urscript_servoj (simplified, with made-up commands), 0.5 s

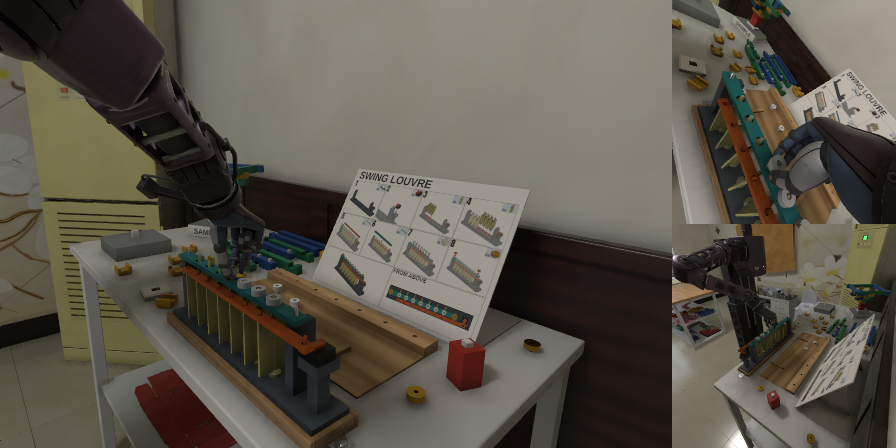R joints 58 80 -93 121 45 -30 32, 392 -255 932, 0 0 -100, 87 50 0, 12, tips 13 26 104, 20 52 105, 5 50 105, -9 36 47, -18 35 43. Torso joints 770. Base. Camera 107 -790 1143, 66 71 -23, 74 -68 2
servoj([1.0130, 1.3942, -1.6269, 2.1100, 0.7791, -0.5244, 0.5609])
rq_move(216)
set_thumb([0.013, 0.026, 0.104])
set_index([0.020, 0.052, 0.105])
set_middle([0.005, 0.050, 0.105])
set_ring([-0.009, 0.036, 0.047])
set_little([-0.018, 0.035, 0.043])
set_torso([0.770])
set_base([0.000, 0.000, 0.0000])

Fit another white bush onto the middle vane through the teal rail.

servoj([0.9990, 1.3834, -1.6262, 2.0962, 0.7617, -0.5156, 0.5719])
rq_move(255)
set_thumb([0.014, 0.039, 0.100])
set_index([0.019, 0.045, 0.103])
set_middle([0.004, 0.043, 0.103])
set_base([0.000, 0.000, -0.0001])
